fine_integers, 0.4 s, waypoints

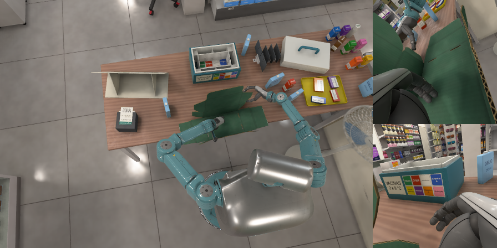R 624 -180 825, -3 79 -61, 100 6 3, 50, tips 15 14 125, 21 79 126, 4 79 126. L 467 51 799, 0 0 -100, -53 85 0, 69, tips 15 -5 124, 21 -89 126, 4 -89 125. Base. Camera 71 331 2278, 29 -6 -96, -19 -98 0
62380,-18036,82456,-16093,-17329,-8224,4983,1469,1420,12461,2140,7892,12552,398,7914,12567,46720,5131,79915,-8666,30163,3,6942,1529,-462,12414,2113,-8902,12553,422,-8905,12537,0,0,0

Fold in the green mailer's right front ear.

62338,-18073,82426,-16091,-17326,-8227,4988,1477,1406,12462,2136,7901,12550,401,7920,12563,46667,5140,78681,-8679,30151,9,6970,1534,-480,12404,2126,-8826,12539,427,-8831,12531,47,-23,1
